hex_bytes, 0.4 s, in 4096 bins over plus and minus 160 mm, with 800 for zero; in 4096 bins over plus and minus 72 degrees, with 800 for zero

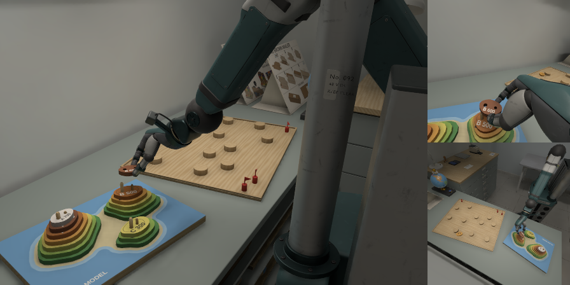R -171 411 776, -56 81 -17, -28 0 96, 16, tips 15 26 124, 15 68 125, 7 46 62. Base. Camera 541, 1 40 91, 100 -3 0

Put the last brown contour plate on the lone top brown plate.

8167ED8588097FA7E0FFA800800800800800800800800800800800800
